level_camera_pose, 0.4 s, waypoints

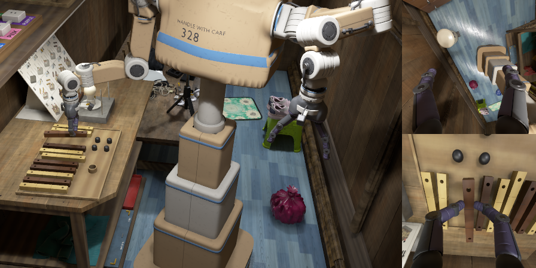R -443 1040 1445, 0 100 0, 0 0 -100, 13, tips 0 -15 145, 0 15 145. L 303 646 892, 0 100 0, -92 0 40, 126, tips 0 75 146, 0 -74 147. Base. Camera 1113, 4 57 82, 100 -7 0
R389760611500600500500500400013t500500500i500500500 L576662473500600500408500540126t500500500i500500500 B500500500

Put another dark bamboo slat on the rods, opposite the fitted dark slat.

R391740611500600500461500408000t500524488i500466481
